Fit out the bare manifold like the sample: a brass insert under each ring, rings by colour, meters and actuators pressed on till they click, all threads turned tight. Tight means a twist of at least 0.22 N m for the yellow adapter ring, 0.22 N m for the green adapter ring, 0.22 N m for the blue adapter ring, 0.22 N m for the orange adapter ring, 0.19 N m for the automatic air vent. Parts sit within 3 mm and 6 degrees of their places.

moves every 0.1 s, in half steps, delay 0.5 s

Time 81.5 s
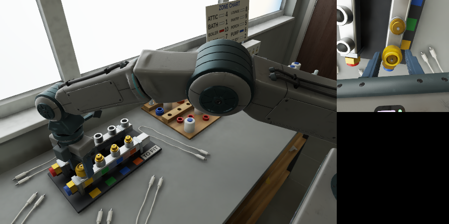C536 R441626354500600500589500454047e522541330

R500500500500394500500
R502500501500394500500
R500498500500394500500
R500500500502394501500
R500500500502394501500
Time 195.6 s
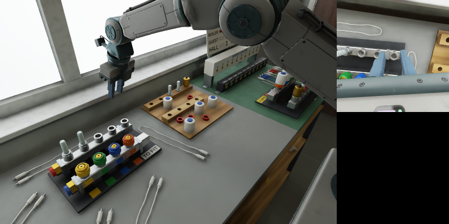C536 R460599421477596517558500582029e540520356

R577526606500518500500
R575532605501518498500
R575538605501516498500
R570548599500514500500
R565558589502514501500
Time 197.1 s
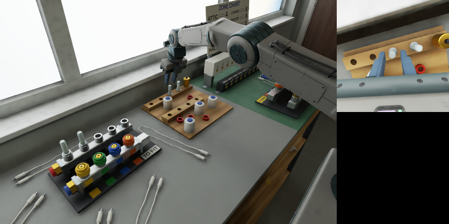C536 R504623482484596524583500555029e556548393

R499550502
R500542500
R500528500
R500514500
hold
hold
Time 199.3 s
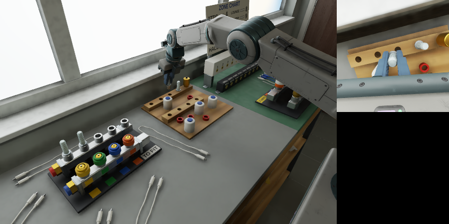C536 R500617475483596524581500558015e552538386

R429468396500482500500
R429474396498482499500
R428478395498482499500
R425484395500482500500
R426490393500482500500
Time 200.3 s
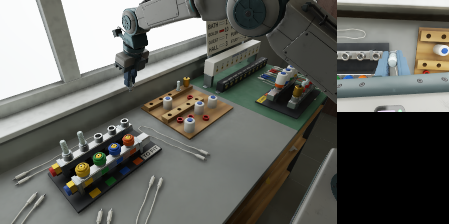C536 R463595422477596518560500580015e541517355

R471542456500494500500
R486532482
R497516495
hold
hold
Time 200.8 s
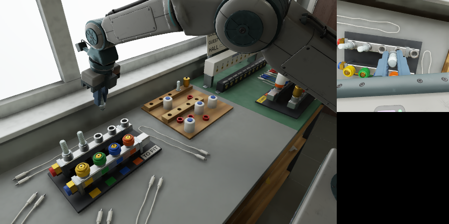C536 R444599395475596514550500587015e532523343

R500498500
hold
R500502500
R500524500
R500548503
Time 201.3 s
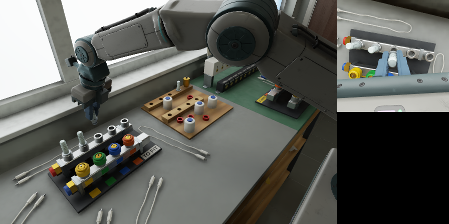C536 R441605391475596514548500588015e531525343

R500560503
R500558500
R500546500
R500536500
R500530500
R500530500
R499530502
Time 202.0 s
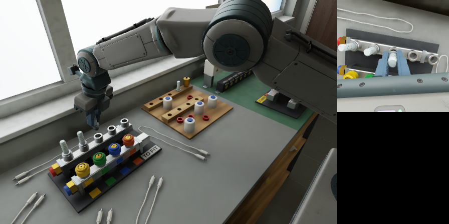C536 R441613391475596514548500588015e530528343

R498536503
R496538502
hold
hold
R499520502
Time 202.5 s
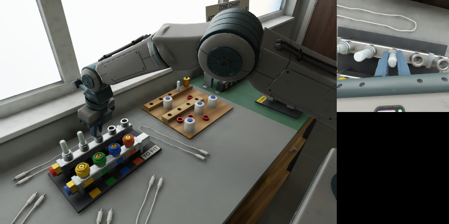C536 R441622391475596514548500588015e528533344

R500504500
R500498500
R500494500
hold
hold
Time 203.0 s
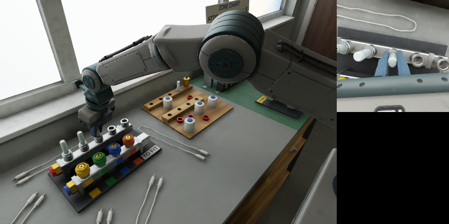C536 R441623391475596514548500588015e528533344

R500494500500500500512
hold
hold
hold
R502490501
R502468501
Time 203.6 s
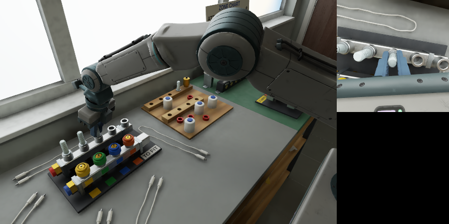C536 R441623391475596514548500588015e528532344

R503442502
R503420505
R519420525500502500500
R542434556500504500500
R563454585500508500500
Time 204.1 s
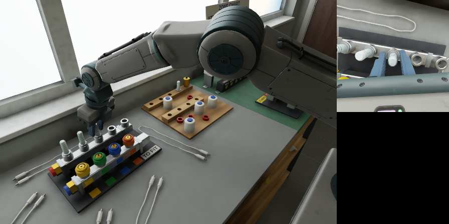C536 R441620391475596514548500588027e528532344

R573470601500512500500
R577484606502516501503
R580492609502516501500
R580496609502518501500e528492542
R580500609502518501500e525500543
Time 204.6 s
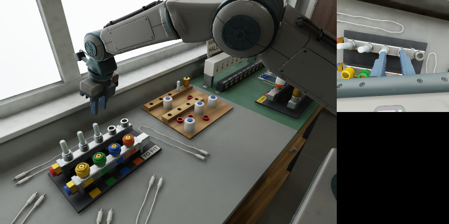C536 R447602399475596515550500587027e534522345

R580506609502518501500
R580512609502520501500
R580514609503522502500
R578516608503520502500
R578522608502520501500
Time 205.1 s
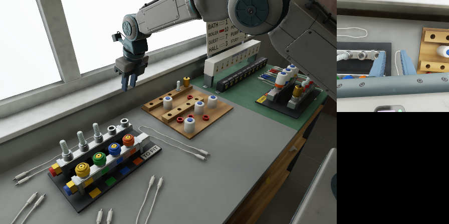C536 R470599431476595520564500577030e544517360

R578526608502518501500
R577532606503518502500
R576536603503518502500
R573548598502516501500
R565560589502512501500
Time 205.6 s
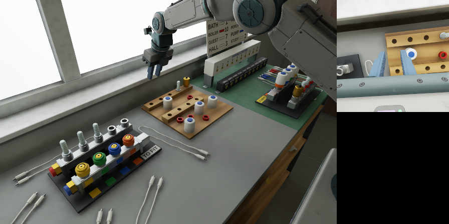C536 R492603460479594525577500564030e551522375

R550562570502510501500
R529554541502508501500
R512538517
hold
hold
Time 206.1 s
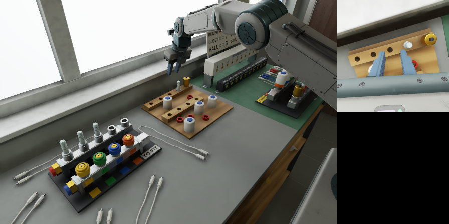C536 R510613485482594529585500553030e558535389

hold
hold
R500520500
R500540500
R500552500
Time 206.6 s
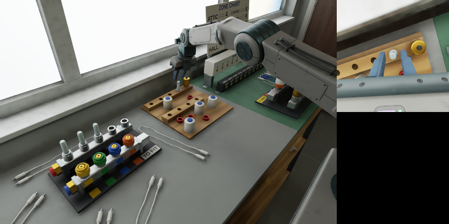C536 R515623492482594531587500549030e562548396

R500550500
R500540500
R500528500
R499512502
R500504500
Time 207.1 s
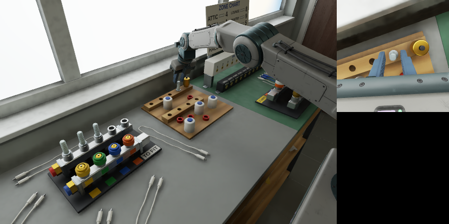C536 R515628492482594531587500549030e561550397

hold
hold
R500500500500500500470
hold
hold
